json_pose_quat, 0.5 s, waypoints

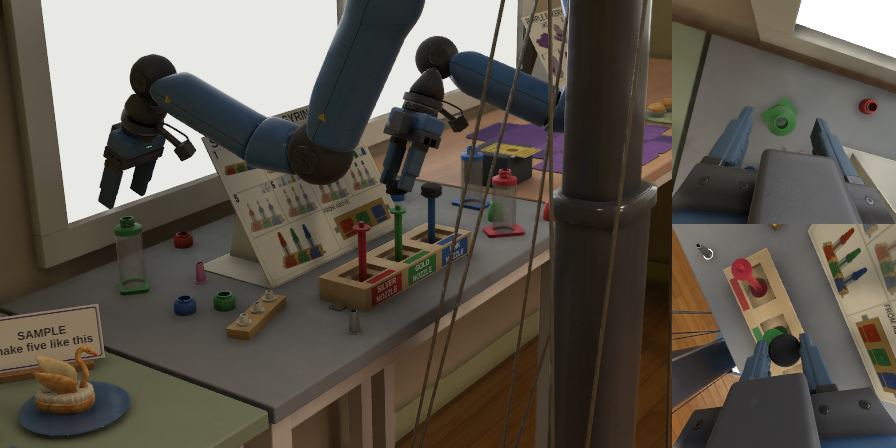R 275 -31 1026, 10 42 -90, 97 -24 0, 36. L 620 289 1034, 41 5 -91, 12 -99 0, 69. Base. Camera -728 1406 1554, 59 -74 -33, -79 -61 -3
{"right": {"position": [0.275, -0.031, 1.026], "rotation": [0.135, -0.769, -0.600, -0.173], "gripper": 0.036}, "left": {"position": [0.620, 0.289, 1.034], "rotation": [0.012, -0.976, -0.057, -0.208], "gripper": 0.069}, "base": [0.000, 0.000, 0.000]}

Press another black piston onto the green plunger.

{"right": {"position": [0.262, -0.014, 1.019], "rotation": [0.140, -0.765, -0.605, -0.172], "gripper": 0.000}, "left": {"position": [0.621, 0.289, 1.033]}}
